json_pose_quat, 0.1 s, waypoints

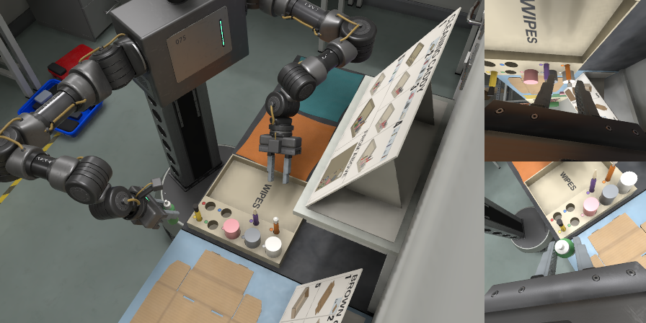R 445 -364 186, 0 59 -81, 100 0 -1, 29. L 532 -62 128, 47 -52 -71, 86 44 25, 36. Base. Camera 1125 -572 1253, -50 34 -80, 64 77 -8
{"right": {"position": [0.445, -0.364, 0.186], "rotation": [0.221, -0.673, -0.672, -0.217], "gripper": 0.029}, "left": {"position": [0.532, -0.062, 0.128], "rotation": [0.368, 0.522, 0.764, -0.090], "gripper": 0.036}, "base": [0.000, 0.000, 0.000]}

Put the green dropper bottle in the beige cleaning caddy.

{"right": {"rotation": [0.218, -0.673, -0.672, -0.220], "gripper": 0.026}, "left": {"position": [0.533, -0.045, 0.133], "rotation": [0.373, 0.578, 0.724, -0.047]}}
